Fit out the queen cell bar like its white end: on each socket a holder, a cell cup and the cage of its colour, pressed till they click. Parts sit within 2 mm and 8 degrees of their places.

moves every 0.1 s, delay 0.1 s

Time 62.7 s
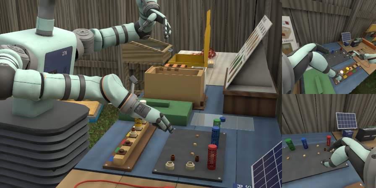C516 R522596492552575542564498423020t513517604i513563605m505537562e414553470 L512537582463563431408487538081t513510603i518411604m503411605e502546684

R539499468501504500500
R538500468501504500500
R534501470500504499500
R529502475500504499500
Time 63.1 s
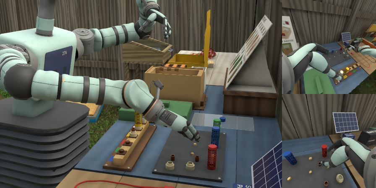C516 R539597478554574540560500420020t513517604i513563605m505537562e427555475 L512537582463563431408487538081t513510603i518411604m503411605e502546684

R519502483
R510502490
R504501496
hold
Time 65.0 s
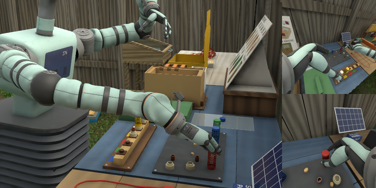C516 R549604476555574539558500419020t513517604i513563605m505537562e437561482 L512537582463563431408487538081t513510603i518411604m503411605e502546684

Rt500503500i500497500
Rt500505500i500495500
Rt500505500i500495500
Rt500504500i500495500
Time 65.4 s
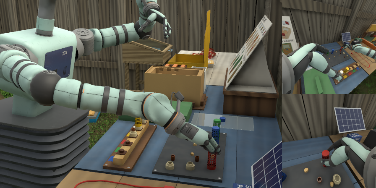C516 R549604476555574539558500419014t513520604i513559606m505537562e437561482 L512537582463563431408487538081t513510603i518411604m503411605e502546684

Rt500504500i500494500
Rt500504500i500494500
Rt500501500i500496500
Rt500503499i500496498
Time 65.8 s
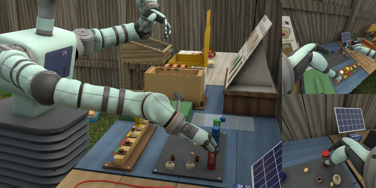C516 R549604476555574539558500419010t513522605i513555606m505537562e437561482 L512537582463563431408487538081t513510603i518411604m503411605e502546684

R499497501t501506498i501493497m500500497
R499490501t501507498e503494502
R495482503t501508499
R480480514500498500500i500494499m500500497
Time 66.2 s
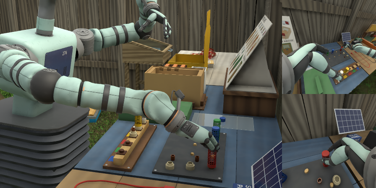C516 R549600476555574539558500419010t513523604i513554605m505537559e436558481 L512537582463563431408487538081t513510603i518411604m503411605e502546684

R465484526500497500500
R458486531500496500500t500507498m500500497
R457488532500496500500
R457490532500496500500i501492498m500500498
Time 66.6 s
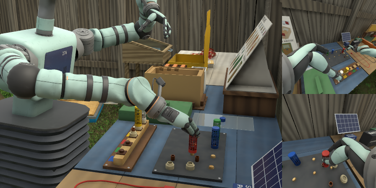C516 R532594488554574541562499421009t513524604i513555605m505537556e422553473 L512537582463563431408487538081t513510603i518411604m503411605e502546684

R457492532501496501500e472489490
R457492533501495501500e473488492
R457492533501495501500e475490494
R457492533500496501500
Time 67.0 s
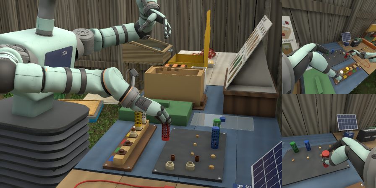C516 R514591502551574544566499425009t513523604i513554605m505537555e409548469 L512537582463563431408487538081t513510603i518411604m503411605e502546684

R458493532500496500500
R461494529500496500500
R467496525500496501500
R477499518
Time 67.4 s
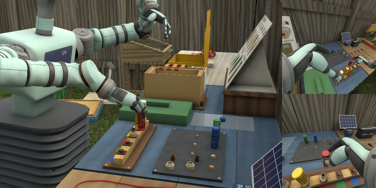C516 R497589515549574546570499428009t513523604i513554605m505537555e400546468 L512537582463563431408487538081t513510603i518411604m503411605e502546684

R486500511
R493499505
R497499503
hold
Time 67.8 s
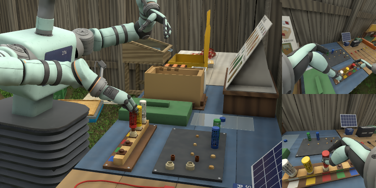C516 R494589518548574547570499429009t513523604i513554605m505537555e399545468 L512537582463563431408487538081t513510603i518411604m503411605e502546684

hold
hold
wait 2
R499501500501500499500
R499504500502500498500
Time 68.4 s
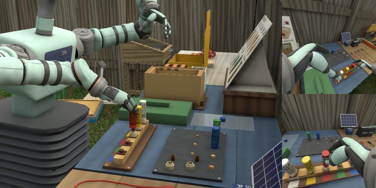C516 R494590518548574548570500429009t513523604i513554605m505537555e399546468 L512537582463563431408487538081t513510603i518411604m503411605e502546684

R499506500
R499506500
R499506500
R500505501
